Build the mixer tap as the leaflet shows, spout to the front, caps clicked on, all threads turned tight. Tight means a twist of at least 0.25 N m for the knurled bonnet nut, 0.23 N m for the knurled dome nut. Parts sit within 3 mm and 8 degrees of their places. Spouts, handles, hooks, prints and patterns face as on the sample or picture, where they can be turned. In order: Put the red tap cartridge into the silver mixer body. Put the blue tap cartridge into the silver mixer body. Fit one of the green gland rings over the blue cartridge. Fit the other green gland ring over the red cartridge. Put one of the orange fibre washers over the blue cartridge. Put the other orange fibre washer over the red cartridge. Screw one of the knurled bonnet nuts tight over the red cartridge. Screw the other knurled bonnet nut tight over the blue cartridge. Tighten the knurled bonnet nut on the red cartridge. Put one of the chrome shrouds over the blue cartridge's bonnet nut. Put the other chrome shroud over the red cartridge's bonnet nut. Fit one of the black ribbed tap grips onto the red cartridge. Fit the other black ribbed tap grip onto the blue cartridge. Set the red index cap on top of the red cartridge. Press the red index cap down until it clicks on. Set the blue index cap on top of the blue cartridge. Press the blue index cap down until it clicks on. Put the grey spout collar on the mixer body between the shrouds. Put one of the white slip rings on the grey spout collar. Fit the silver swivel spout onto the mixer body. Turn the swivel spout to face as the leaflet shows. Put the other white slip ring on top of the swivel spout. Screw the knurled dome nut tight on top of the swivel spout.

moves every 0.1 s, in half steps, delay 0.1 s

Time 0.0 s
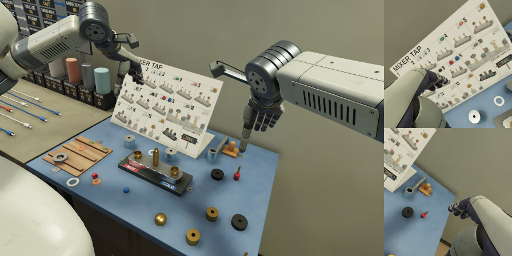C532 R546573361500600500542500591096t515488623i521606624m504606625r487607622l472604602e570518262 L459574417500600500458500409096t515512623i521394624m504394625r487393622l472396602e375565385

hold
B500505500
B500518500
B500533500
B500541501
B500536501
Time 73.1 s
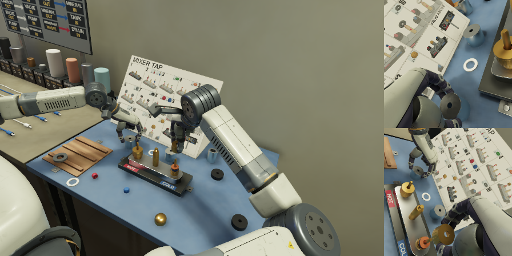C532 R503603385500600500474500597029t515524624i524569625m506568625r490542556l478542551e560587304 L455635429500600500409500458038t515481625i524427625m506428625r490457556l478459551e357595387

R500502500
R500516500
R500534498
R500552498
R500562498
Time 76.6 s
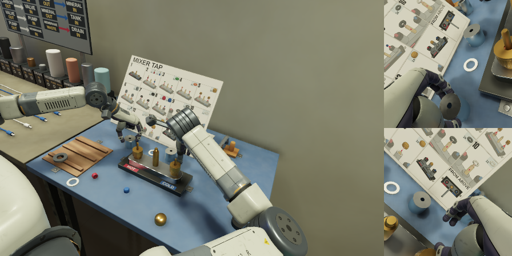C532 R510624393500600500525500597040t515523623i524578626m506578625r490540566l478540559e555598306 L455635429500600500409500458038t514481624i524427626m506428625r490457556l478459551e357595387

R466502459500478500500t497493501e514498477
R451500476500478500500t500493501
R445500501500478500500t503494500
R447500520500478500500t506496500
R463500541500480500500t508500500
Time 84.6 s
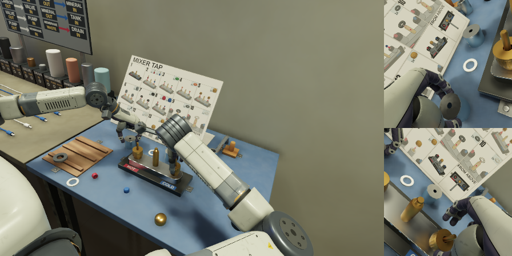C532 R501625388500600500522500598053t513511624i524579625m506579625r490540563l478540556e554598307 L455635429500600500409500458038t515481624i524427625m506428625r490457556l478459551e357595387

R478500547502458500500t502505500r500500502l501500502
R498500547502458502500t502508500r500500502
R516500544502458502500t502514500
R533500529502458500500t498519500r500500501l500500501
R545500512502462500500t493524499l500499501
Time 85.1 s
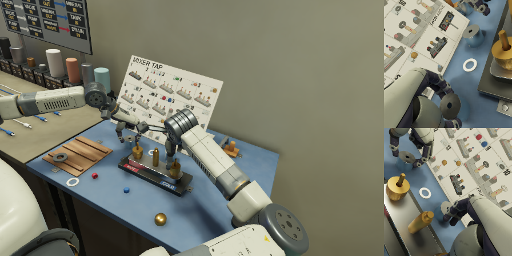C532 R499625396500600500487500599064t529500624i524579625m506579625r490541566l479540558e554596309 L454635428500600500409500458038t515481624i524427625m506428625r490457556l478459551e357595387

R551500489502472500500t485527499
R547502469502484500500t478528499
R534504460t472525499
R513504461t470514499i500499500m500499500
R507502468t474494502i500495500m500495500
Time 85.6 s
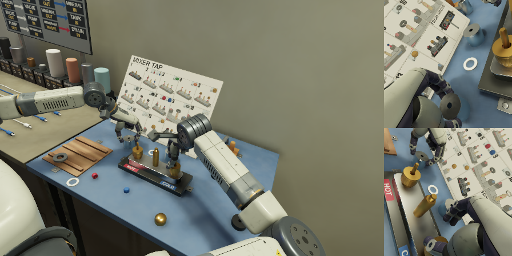C532 R501625388499600501474499597034t535529622i524579625m506579625r490540566l478539559e558596301 L454635429500600500409500458038t515481624i524427625m506428625r490457556l478459551e357595387

R512502474t479485502
R521502478t484481503i500496500m500495500
Rt486480503i500496500m500496500
R517506491498500498500i500496500m500496500
Ri500496500m500496500
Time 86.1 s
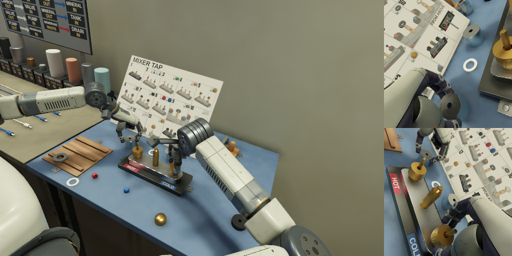C532 R504625384500600501474499597042t516514624i524572625m506571625r490540566l478539559e560596298 L455635428500600500409500458038t515481624i524427625m506428625r490457556l478459551e357595387

R498500502498514500500i500496500m500496500
R498498500500536500500i500501500m500496500e496498511
R500500498500554500500m500496500
R502500498500562500500t499503500i499500500m500499500
R500500500500564500500t500516498i499493499m500494498r500500499l501500499
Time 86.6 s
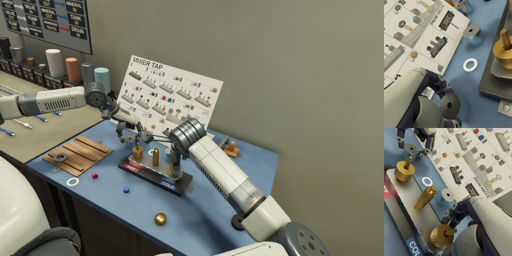C532 R503625384499600500504500600041t515514624i524571625m506568626r490540566l478539559e558597301 L455635429500600500409500458038t515481624i524427625m506428625r490457556l478459551e357595387

R500500500500564498500t502531493i498485496m500487494r500500497l501500497
R498500500500562498500t504542485i498479493m499480491
R500500498500562500500t505534487m499482492r500500497
R502500498500564500500t508535486m499481491r500500497l500500498e467504544
R502500498498564500500t511537485i497482494m499479490l501501498
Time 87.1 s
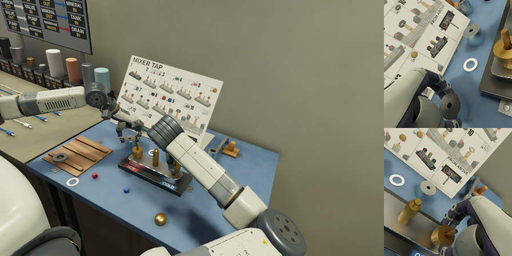C532 R503625384500600501553500585027t510525623i525566624m507567625r490540562l479539556e551599310 L454635429500600500409500458038t515481624i524427625m506428625r490457556l478459551e357595387

R500498498498548498500r500500497l501501498e474490539
R500498498500526498500t512537485r500500497l500501498
Lt500489498i500506499m500503500
R502498498500502500500t516537484i496482493r500501497l500500498
hold
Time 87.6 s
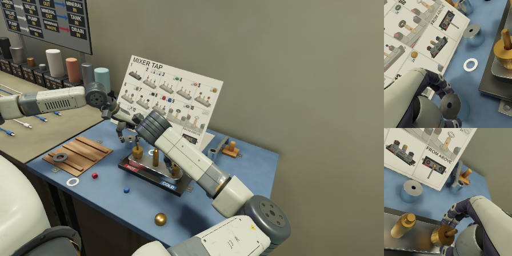C532 R503625384500600500570499572026t508525623i525565624m507567625r490540558l479540553e548598315 L455635429500600500409500458038t515481624i524427625m506428626r490457556l478459551e357595387

R502500498500504500500t517537484l500501498 L500500500
R502500498500516500500e494490511
R500500500500530500500t516537484i495481493r499501499
R500500500498538500500e483480529
R500500500498536500500t516538484r499501499e491464528
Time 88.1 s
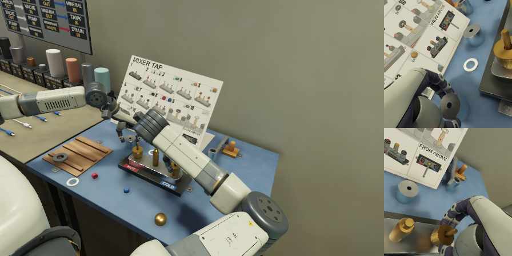C532 R503625384500600500580500560027t510525623i524566625m507567625r490542556l478541551e546597318 L455635429500600500409500458038t514480624i524427625m506428626r490457556l478459551e357595387

R502500498500524500500
Rt517538483r500501499
hold
Lt502490499i499507499
Rt517537484m498480490
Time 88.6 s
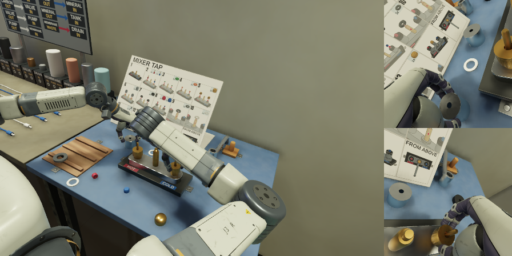C532 R503625384500600501585499552027t511525623i524566625m507567625r490543556l478541551e546593320 L455635429500600500409500458038t514480624i524427625m506428626r490457556l478459551e357595387

R502498498498494500500t509519495i498491497m499490496e508482499
R502498498498484500500t500499500i500501500m501500500e519466493
R502496498500482500500t500498500i500502500m501503500
Rt500496500i500504500m501504500
R500498500t501493500i500508500m500508500r500498502l500499501
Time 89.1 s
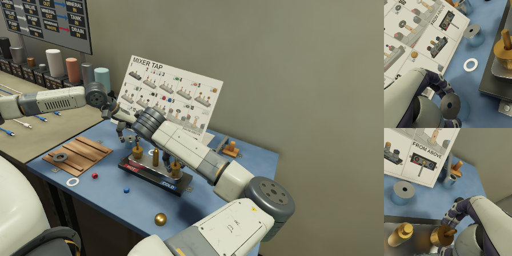C532 R503625384500600500580500560033t511522623i525569625m506570625r490543556l478541551e549588319 L455635429500600500409500458038t515481624i524427625m506428626r490457556l478459551e357595387

Rt503494500i499510500m500506500r500499503l500499503
R500492502t503497501i499505501r500498507l500498506e504482501
R500478500t503500501e505462505
R500456500t502502501e509434507
R500436500i500499500r500500502l501500502e507418507
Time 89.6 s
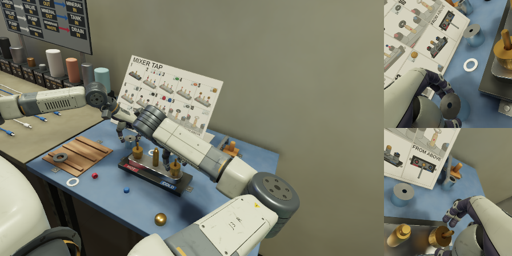C532 R503621384500600500580500560044t514517624i524576626m506575625r490540563l478539557e549582320 L455635429500600500409500458038t515481624i524427625m506428626r490457556l478459551e357595387

R498432502500494500500r500500502l501500502e510414500
R494440503500484500500r500500502e509424494 Le500496500
R489456504498472500500r500500502l500500502e508436490
R481464509498464500500e510454488
R474474513500460500500r500500501e503470493
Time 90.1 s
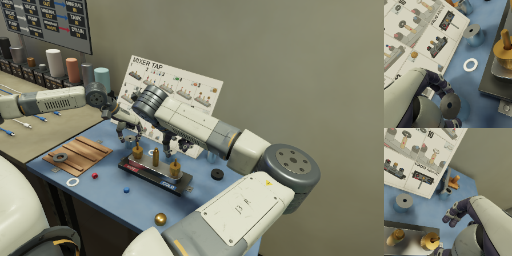C532 R501608385500600500570500572042t515518624i524576626m506576625r490540565l478539559e551565319 L455635429500600500409500458038t515481624i524427625m506428626r490457556l478459551e357595387

R468480516500458500500
R466486516500458500500
R466488516500458502500
R464492516500458502500
R464496516500458500500e497514505
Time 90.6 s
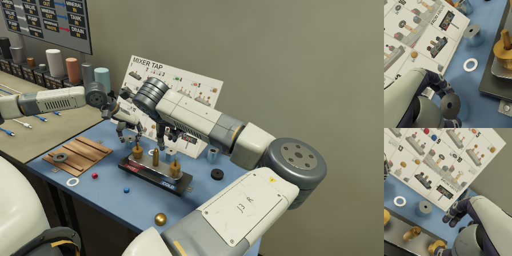C532 R493604389500600500541500591042t515518624i524576626m506576625r490540566l478539560e552563318 L455635429500600500409500458038t515481624i524427625m506428626r490457556l478459551e357595387

R463500519500458500500
R463502519500458500500
R465504518500458502500
R464506516500458502500 Lt503490499
R464508516500458502500
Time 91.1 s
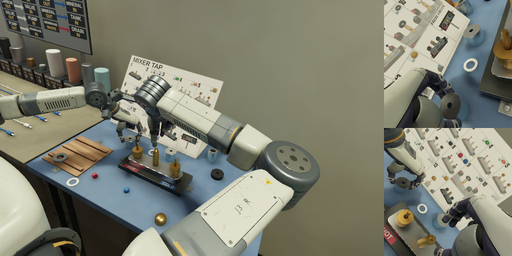C532 R484605393500600500506500600042t515518624i524576626m506576625r490540566l478539560e550567320 L455635429500600500409500458038t515481625i524427625m506428626r490457556l478459551e357595387

R464510516502458500500
R467512518502458500500 Lt501489498m500503499
R467514518500458500500
R466518516500458502500
R468520514500458502500e488512512
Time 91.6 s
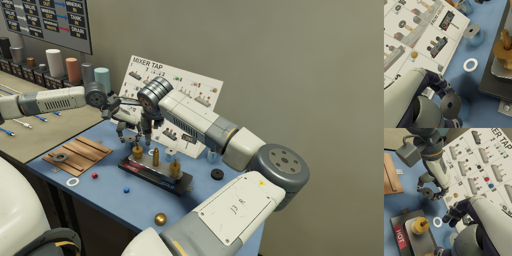C532 R476608397500600500471500596042t515518624i524576626m506576625r490540566l478539560e548570323 L455635429500600500409500458038t516480625i524427625m506428626r490457556l478459551e357595387

R472524513500460500500
R474526513500458500500 Lt500490498
R476532512500458500500
R482534511500458502500
R487540506500466500500
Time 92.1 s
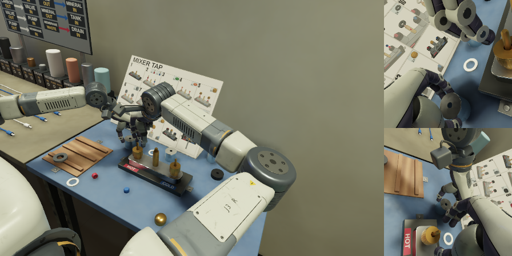C532 R470614400500600500441500580042t515518624i524576626m506576625r490540566l478539560e545575326 L455635429500600500409500458038t516481624i524427625m506428626r490457556l478459551e357595387

R492548503500476500500
R496548501500488500500
R498540500
R500526500
hold
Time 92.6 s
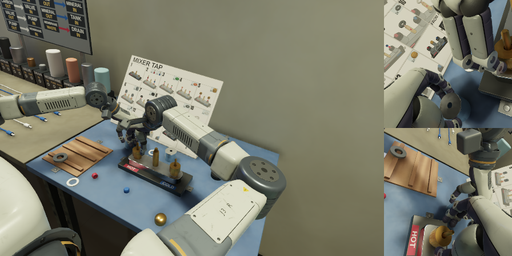C532 R468624400500600500432500573042t515518624i524576626m506576625r490540566l478539560e544582326 L455635429500600500409500458038t516481624i524427625m506428626r490457556l478459551e357595387

hold
hold
R500502500t500505500i500494500m500496501
R500506500
Rt500505500i500494500m500495500
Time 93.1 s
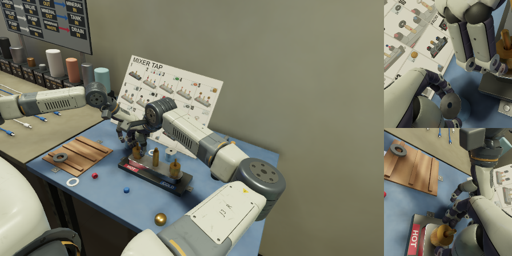C532 R468625400500600500432500573036t515521625i524571626m506573626r490540566l478539560e544582326 L455635429500600500409500458038t516481624i524427625m506428626r490457556l478459551e357595387

Rt500504500i500494500m500494500
Rt500504500i500494500m500494500
R500500500500502500500t500501500i500498500m500499500
R500500500500522500500t501517496i499491498m499493497r500500499l501500499
R502500500500542500500t503534487i498484494m499485493r500500497l501500497
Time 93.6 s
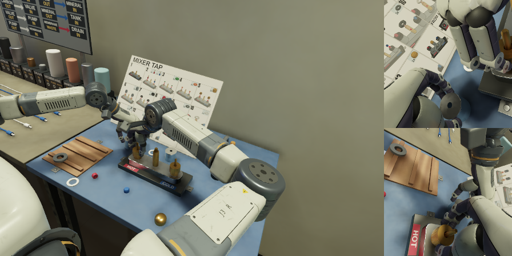C532 R468625400500600500435500576030t515523625i524568626m506569626r490540566l478539560e544582326 L455635429500600500409500458038t516481624i524427625m506428626r490457556l478459551e357595387

R502500500502556500500t506545479i497477491m499479490e500484502
R502500502502560500500r500500497l501500497
R503498504500560500500t510543479i496476491m499477490r500500497l501500497
R505498503500558500500t513543480
R505498505500540498500t517543479r500500497l500500498
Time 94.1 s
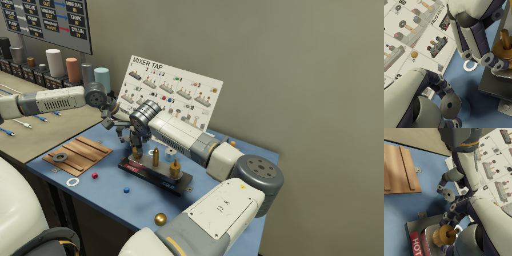C532 R468625400499600500476500597024t504527623i527563625m507569625r490540561l479539555e542580327 L454635429500600500409500458038t516481624i524427625m506428626r490457556l478459551e357595387

R507498503t520543479i494480492m499476489r500501497l500500498 Lt499490499
hold
Rt523543478i493481492r500501498l500501498
hold
R507498503500510500500t524544478i493479491m495475489r499501498 Lt502490498
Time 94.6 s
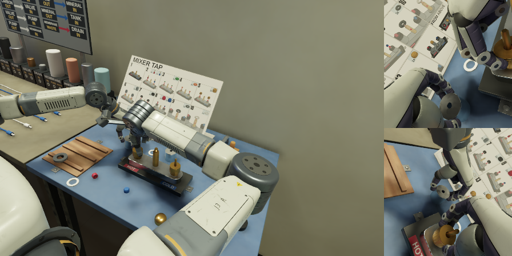C532 R468625400500600500483500599024t504527623i526564625m510569625r490541558l479540552e541580328 L454635429500600500409500458038t514481625i524427625m506428626r490457556l478459551e357595387

R507498503500522500500t525544477l500501499
R506498501500534500500
R506498501500538498500m497476489r500502499l500501499
R506498501500532498500
R506498501500520498500
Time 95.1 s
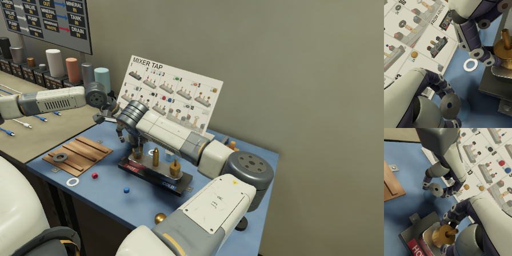C532 R468625400500600501504499600023t507527623i525566625m502565624r490543556l478541551e539581330 L455635429500600500409500458038t515481624i524427625m506428626r490457556l478459551e357595387

Ri495474489m503483492
hold
hold
R498498500498492500500t517535486i492478491m501487494
R496496501498480500500t506512497i496493498m499495498e509490494
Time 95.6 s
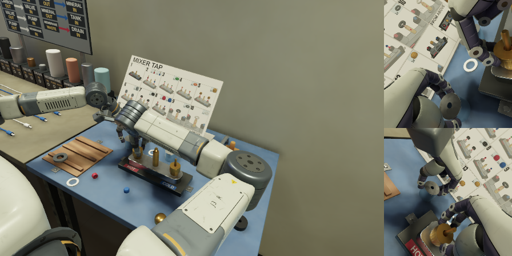C532 R469625400500600500505500600023t509527623i529565625m505565624r490543556l478541551e538581330 L455635429500600500409500458038t515481624i524427625m506428626r490457556l478459551e357595387

R496496501500482500500t499499500i499501500m499501500
Rt499497500i500503500m499503500
Rt499496500i500504500m499505500
R498496500t504490500i500510500m501512500r500498504l500500503
R500486500t507491500i497508500m502510500l500499503
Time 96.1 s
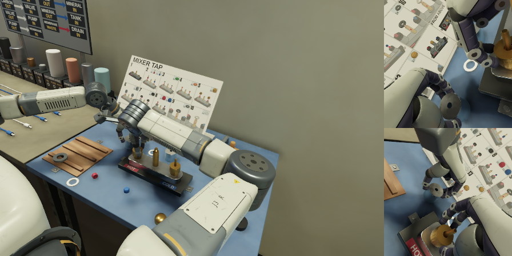C532 R468624400500600501497499600035t508521624i528571626m503571625r490543556l478541551e539580329 L454635429500600500409500458038t515481624i524427625m506428626r490457556l478459551e357595387

R502468500t506496501i496505500m503505501r500498507l501498506
R502440500r500500504l500499503 Lt503490499i498507499
R509424503t501498500i498504500m501503500r500500504
R540436521500492500500r500500502l500500502
R580464539498484500500r500500502
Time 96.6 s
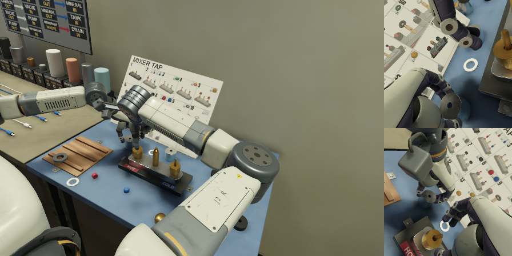C532 R471612402500600501496499600049t514515624i524579626m506579625r490541564l478540556e541574329 L454635429500600500409500458038t516481625i523427625m506428626r490457556l478459551e357595387

R607500552498478500500t501499500r500500502e542500462 Lt500490498
R611526552500478500500l501500502
R595550546502480500500r500499501
R578564537502480500500
R549566526500484500500
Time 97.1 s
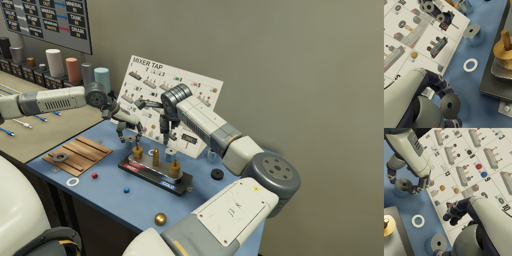C532 R494618413500600500478500598051t515514624i524580625m506580625r490540566l479540559e548578322 L455635429500600500409500458038t516481624i523427625m506428626r490457556l478459551e357595387

R527556514500490500500
R509536505
hold
hold
hold
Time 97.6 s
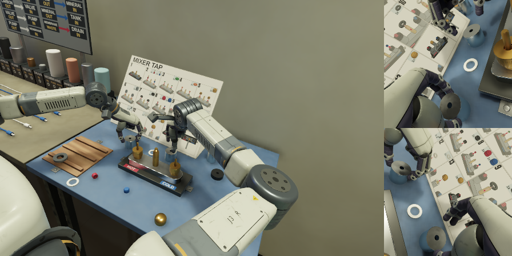C532 R497626415500600500474500597051t515514624i524580625m506580625r490540566l479540559e548582321 L455635429500600500409500458038t516481624i523427625m506428626r490457556l478459551e357595387

R500518500
R500534500 Lt499490498
R500548498
R500544500t500505500i500495500m500495500
R500532500
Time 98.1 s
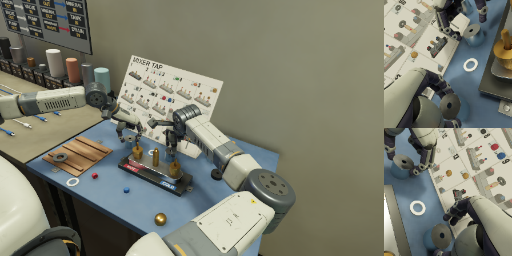C532 R498633415500600500474500597050t515514624i524579626m506579625r490540566l479540559e548586321 L455635429500600500409500458038t514481624i523427625m506428626r490457556l478459551e357595387

R500516500t500505500i500495500
Rt500504500i500494500m500496500e500494502
Rt500504500m500496500
Rt500499500i500499500m500496500
Rt500501500i500498500m501500500
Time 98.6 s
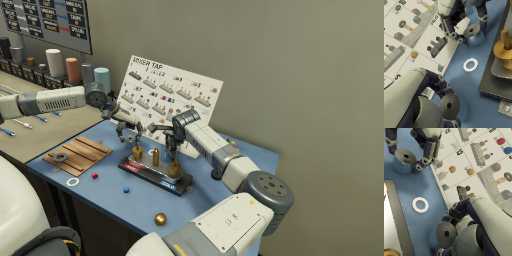C532 R497635415500600500474500597040t515518625i524573626m506573625r490540566l479540559e548586321 L455635429500600500409500458038t514481624i523427625m506428626r490457556l478459551e357595387

Rt500505499i499496499m500499499 Lt502490499
Rt501511498i499494499m500498499r500500497l500500498
Rt501514498i499493499m500495499
R500492500t501512498r500500497l501500497
R500476500r500500497
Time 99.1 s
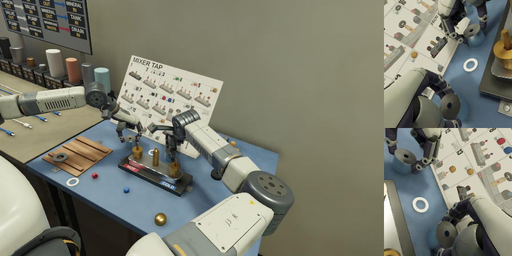C532 R498635415500600500474500597038t515519624i524573626m506573625r490540563l479540557e548586321 L455635429500600500409500458038t515481624i523427625m506428626r490457556l478459551e357595387

R503456491i499492498r500500497l501501498
R504442479r500500497l500500498
R507430460
R508420444t501512498r500501497l500500498
R514414429
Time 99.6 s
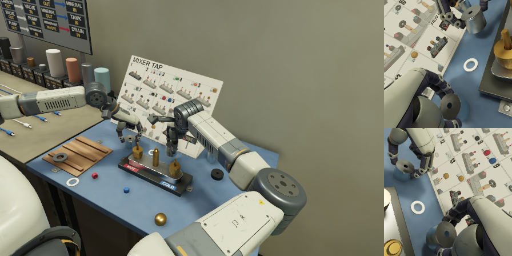C532 R499621408500600500474500597038t515519624i524573625m506572625r490540559l479540554e553580317 L455635429500600500409500458038t515481624i523427625m506428626r490457556l478459551e357595387

R514410418e544452448
R516412416r500501498l500501498
R514418416
R512432429
R508452444r499501499l500501499
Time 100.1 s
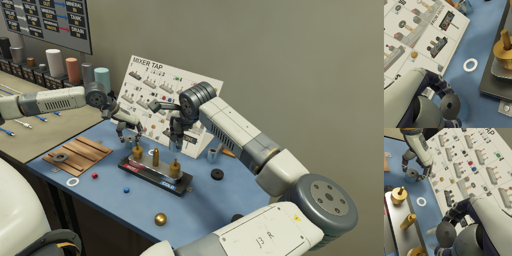C532 R502601389500600501474499597038t515519624i524573625m506572625r490541557l478541552e562570304 L455635429500600500409500458038t515481624i523427625m506428626r490457556l478459551e357595387

R506474466
R503490483
R501498496
hold
hold
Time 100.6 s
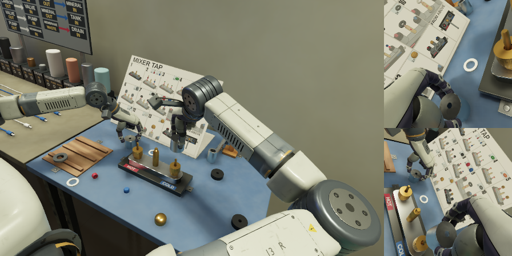C532 R503598384500600500474500597038t515519624i524573625m506572625r490542556l478542551e564569300 L455635429500600500409500458038t515481624i523427625m506428626r490457556l478459551e357595387

hold
R500518502
R500540502
R500562502
R500568502
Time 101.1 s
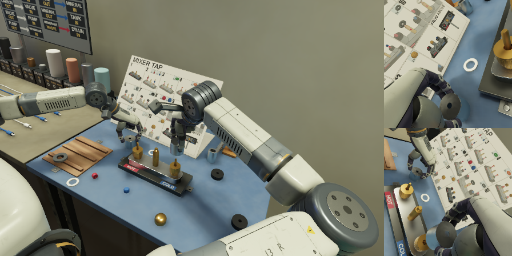C532 R503604385500600500474500597038t515519624i524573625m506572625r490542556l478542551e564572300 L455635429500600500409500458038t515481624i523427625m506428626r490457556l478459551e357595387

R500566500
R500558500e501518494
R500544500e501514494
R500534500
R498530498
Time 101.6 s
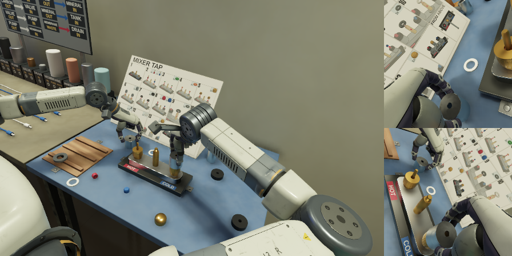C532 R503617385500600500474500597038t515519624i524573625m506572625r490542556l478542551e564577299 L455635429500600500409500458038t515481624i523427625m506428626r490457556l478459551e357595387

R500530498
R500536500
R500538500
R500526500
hold
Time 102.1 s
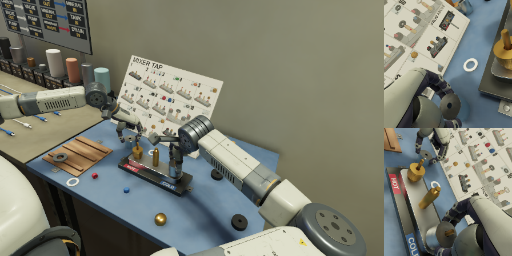C532 R503625384500600500474500597038t515519624i524572625m506572625r490542556l478542551e564581298 L455635429500600500409500458038t515481624i523427625m506428626r490457556l478459551e357595387

Rt502512498i500493499m499495498r500501500
hold
R500502502
Rt500506499i499497499m500498499 L500492500
R500500500t499500500i499500500m501500500r500499500 L500478500
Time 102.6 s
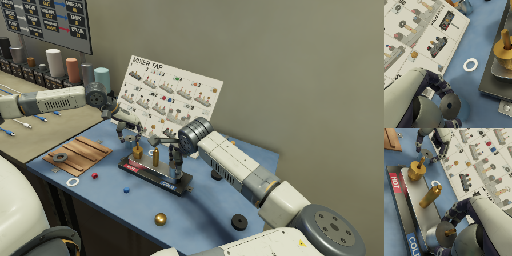C532 R503625385500600500474500597038t516519624i524573625m506572624r490543556l478542551e564581298 L455635429500600500409500458038t515481624i523427625m506428626r490457556l478459551e357595387

R500498500t499498500i500502500m501502500 L505458493
Rt500496500i500504500m500504500 L511442480
R500492500t500495500i500507500m500507501r500499502l500499501 L520428462
R500480500l500500503 L525420447
R500460500t500499500i500503500r500499506l500499503 L531414434
